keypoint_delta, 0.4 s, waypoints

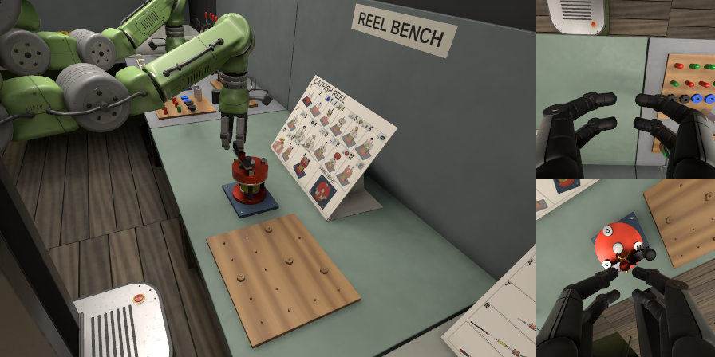R -64 397 723, 0 100 0, -5 0 -100, 18, tips 18 -17 146, 18 17 147, -18 17 146, -18 -16 146. L -297 383 1140, 0 100 0, -43 0 90, 22, tips 18 19 130, 18 -19 131, -18 -19 131, -18 19 131. Base. Camera 588, 3 57 82, 100 -6 0

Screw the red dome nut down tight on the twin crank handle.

R500528500500501496500501505t500500501i500500500m500500500r500500500 L500500500503500496499500505t500500500i500500500m500500500r500500500 B500500500
